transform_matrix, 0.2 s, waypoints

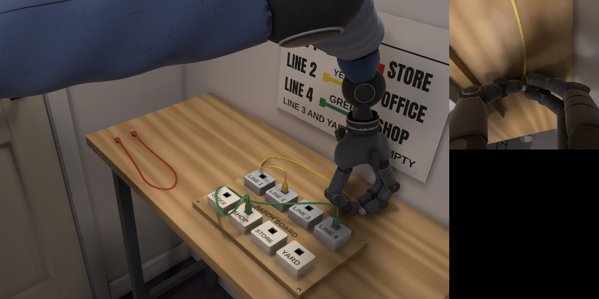R 522 -943 5, -12 -14 -98, 46 -89 7, 4, tips 0 -15 159, 15 13 160, -15 11 161. Base. Camera -202 -790 605, 82 15 -55, 19 -98 1
matrix: 0.880 0.459 -0.123 0.522 0.441 -0.886 -0.145 -0.943 -0.176 0.073 -0.982 0.005; gripper: 0.004; thumb: 0.000 -0.015 0.159; index: 0.015 0.013 0.160; middle: -0.015 0.011 0.161
base: 0.000 0.000 0.000

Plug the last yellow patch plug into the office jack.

matrix: 0.880 0.459 -0.124 0.522 0.441 -0.886 -0.145 -0.944 -0.176 0.073 -0.982 0.007; gripper: 0.000; thumb: 0.000 -0.010 0.156; index: 0.015 0.010 0.159; middle: -0.015 0.008 0.158
